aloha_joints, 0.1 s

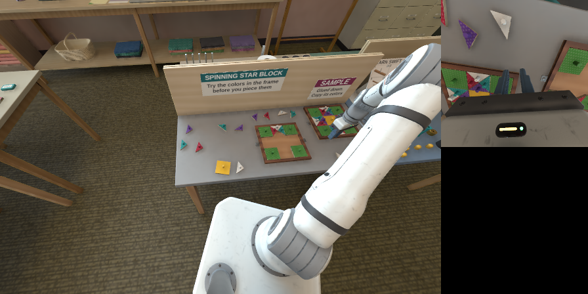R joints 24 45 92 1 43 -61, 597 -242 79, 0 1 -100, -58 81 0, 22. Torso joints 539. Base. Camera -9 167 736, 52 14 -84, 25 -97 0
[0.426, 0.782, 1.607, 0.011, 0.754, -1.059, 0.20, 0.539, 0.000, 0.000, 0.000]

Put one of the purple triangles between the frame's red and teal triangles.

[0.507, 0.822, 1.524, 0.002, 0.792, -1.167, 0.20, 0.539, 0.000, 0.000, 0.001]
